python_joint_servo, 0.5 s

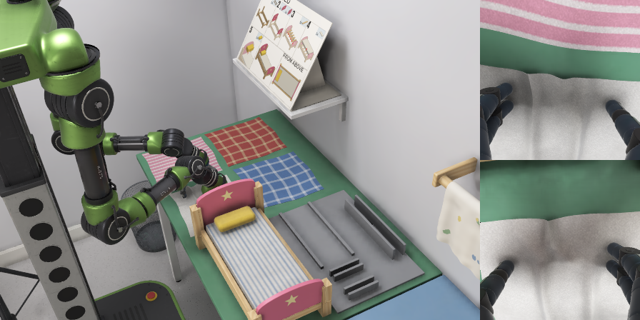R joints -29 -11 99 -22 -55 -145, 422 -73 8, -1 0 -100, -100 -1 1, 114, tips 0 -66 145, 12 65 147, -12 65 147. L joints -28 -12 101 -22 -55 -145, 417 82 9, -1 0 -100, 100 0 -1, 114, tips 0 66 146, 12 -65 146, -12 -65 146. Torso joints 678. Base. Camera 8 -1406 1292, 29 74 -61, 91 -42 -8
right.servo_j([-0.498, -0.184, 1.736, -0.380, -0.958, -2.524])
right.gripper.move(0.114)
right.move_thumb(0.000, -0.066, 0.145)
right.move_index(0.012, 0.065, 0.147)
right.move_middle(-0.012, 0.065, 0.147)
left.servo_j([-0.485, -0.206, 1.759, -0.379, -0.956, -2.532])
left.gripper.move(0.114)
left.move_thumb(0.000, 0.066, 0.146)
left.move_index(0.012, -0.065, 0.146)
left.move_middle(-0.012, -0.065, 0.146)
torso.move(0.678)
base.move(0.000, 0.000, 0.000)

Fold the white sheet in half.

right.servo_j([-0.498, -0.183, 1.722, -0.383, -0.947, -2.519])
right.move_thumb(0.000, -0.067, 0.146)
right.move_middle(-0.012, 0.065, 0.146)
left.servo_j([-0.483, -0.205, 1.743, -0.381, -0.943, -2.527])
left.move_thumb(0.000, 0.067, 0.145)
left.move_index(0.012, -0.066, 0.146)
